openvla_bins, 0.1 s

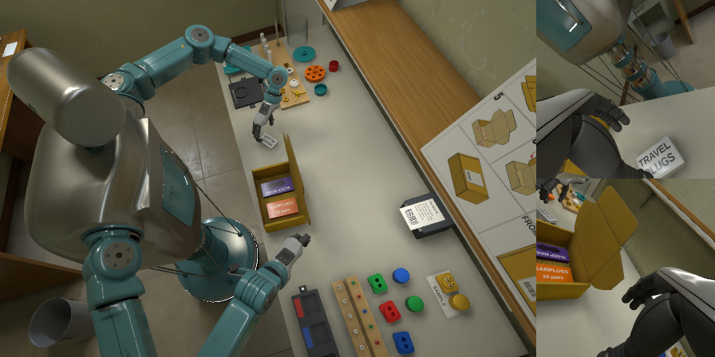R 67 210 779, 21 35 91, 59 -79 16, 72, tips 15 3 124, 21 90 126, 4 90 125. L -13 -190 1124, 13 45 88, 59 -75 30, 70, tips 15 -4 124, 21 -89 126, 4 -89 126. Base. Camera 993, -13 -45 -88

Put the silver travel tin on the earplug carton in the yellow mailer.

128 128 128 128 128 128 192 128 128 128 128 128 128 128 128 128 128 128 129 128 128 128 187 128 128 128 128 128 128 128 128 128 128 128 128
